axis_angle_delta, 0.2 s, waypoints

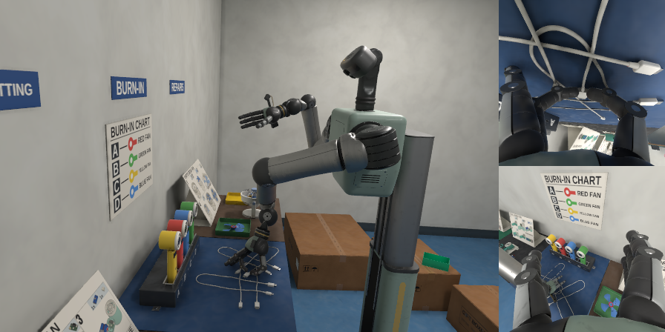R 448 -312 559, 81 49 -33, 51 -86 -1, 126, tips 0 -75 145, 23 74 147, 0 74 147, -23 74 147. L 422 -16 7, 29 34 -89, -87 49 -9, 10, tips 0 16 129, 23 -92 138, 0 -12 131, -23 -91 139. Base. Camera 403 1210 724, 3 -97 -23, -100 -4 5

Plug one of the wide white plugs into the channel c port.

right position: 0.0 0.0 0.0; rotation: -0.83 -0.55 0.04 0.1
left position: 0.1 0.0 0.6; rotation: 0.65 0.75 0.14 0.2; gripper: 0.0; thumb: 0.0 -0.8 -0.5; index: 0.0 0.0 -0.1; middle: 0.0 1.2 -0.7; ring: 0.0 0.2 0.1
base: 0.0 0.0 0.0
